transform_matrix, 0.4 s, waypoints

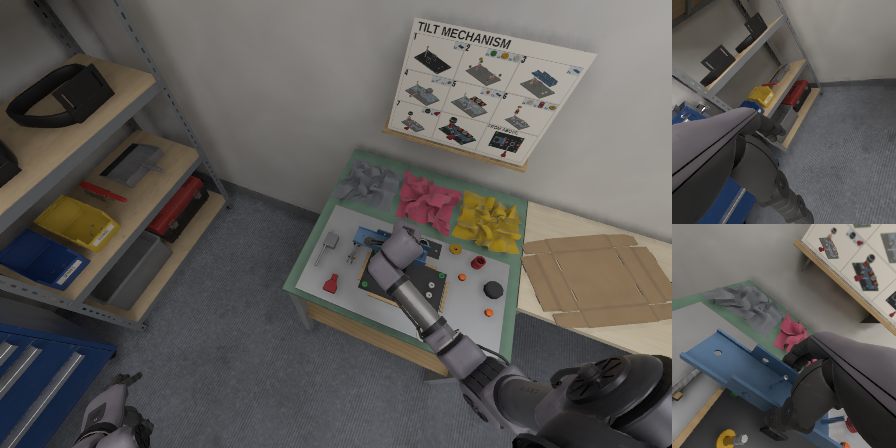R 424 -407 873, 0 0 -100, 53 -85 0, 52, tips 15 12 125, 23 79 125, 5 79 125, -12 41 57, -27 39 52. L 455 339 889, 0 0 -100, -100 0 0, 96, tips 15 12 123, 26 -105 124, 5 -106 125, -16 -106 122, -40 -102 103. Base. Head -36 60. Camera 214 -39 1668, 41 -29 -87, -58 -81 0
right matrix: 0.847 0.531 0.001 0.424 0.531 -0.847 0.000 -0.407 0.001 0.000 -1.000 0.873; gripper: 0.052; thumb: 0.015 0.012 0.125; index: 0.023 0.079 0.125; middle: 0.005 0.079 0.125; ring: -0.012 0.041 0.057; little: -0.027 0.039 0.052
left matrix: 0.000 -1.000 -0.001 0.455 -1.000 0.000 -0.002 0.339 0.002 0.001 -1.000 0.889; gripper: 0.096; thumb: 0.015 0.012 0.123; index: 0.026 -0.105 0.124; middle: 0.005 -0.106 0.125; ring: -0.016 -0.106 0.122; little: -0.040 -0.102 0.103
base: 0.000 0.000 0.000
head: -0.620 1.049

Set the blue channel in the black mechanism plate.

right matrix: 0.847 0.531 -0.002 0.337 0.531 -0.847 0.001 -0.399 -0.001 -0.002 -1.000 0.910; gripper: 0.037; thumb: 0.018 0.049 0.115; index: 0.021 0.061 0.122; middle: 0.005 0.059 0.120; ring: -0.012 0.042 0.056; little: -0.028 0.040 0.051
left matrix: 0.000 -1.000 0.000 0.456 -1.000 0.000 0.000 0.339 0.000 0.000 -1.000 0.889
head: -0.618 1.049
